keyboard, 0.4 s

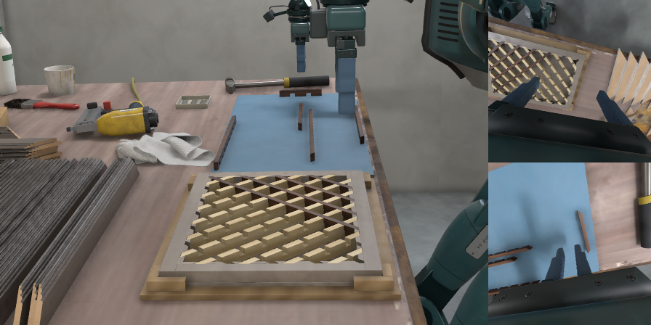R 134 417 2122, 0 100 0, 10 0 100, 20. L 125 249 1068, 0 100 1, -8 1 -100, 110. Base. Camera 516, -1 30 95, 100 4 0

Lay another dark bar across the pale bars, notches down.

R> d2 f5 w54 q3
